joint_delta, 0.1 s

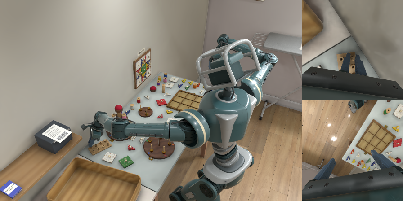R joints 133 78 -117 102 -78 104 -132, 390 -429 302, 0 1 -100, 42 91 1, 110. L joints 89 48 -118 64 -105 62 92, 574 487 54, 18 38 -91, 91 -42 0, 15. Torso joints 410. Base. Camera -520 916 1241, 61 -50 -61, -64 -77 -1

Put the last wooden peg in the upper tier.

L500500500500500500500485 B500500500
